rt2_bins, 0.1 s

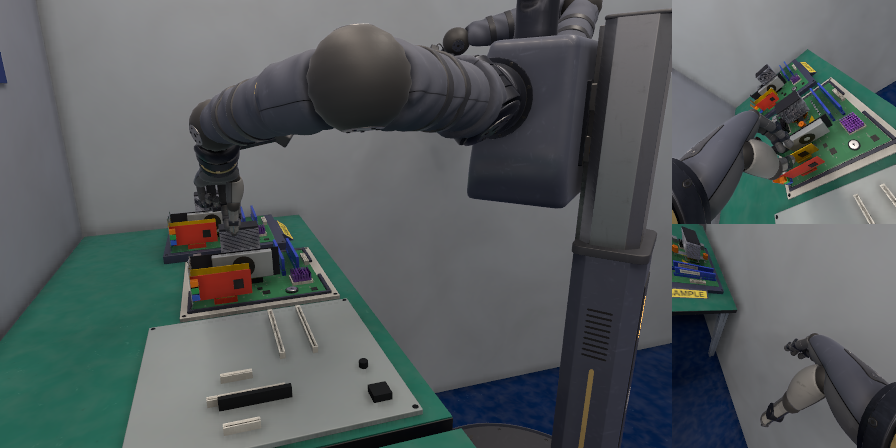R 461 -353 293, 0 0 -100, 100 0 0, 96, tips 15 -12 123, 21 106 124, 4 106 125, -13 107 122, -28 104 102. L 435 396 153, 6 -6 -100, -81 58 -9, 10, tips 15 -34 124, 24 -59 126, 6 -59 125, -10 -40 66, -21 -39 59. Base. Camera -202 921 388, 59 -76 -29, -80 -60 -3

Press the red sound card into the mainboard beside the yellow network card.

0 128 128 128 128 128 128 0 128 128 128 128 128 128 128 128 128 128 128 128 128 128 128 128 128 128 128 128 128 229 128 128 128 128 128 128 128 128 128 128 128 128 128 128 128 128 128 128
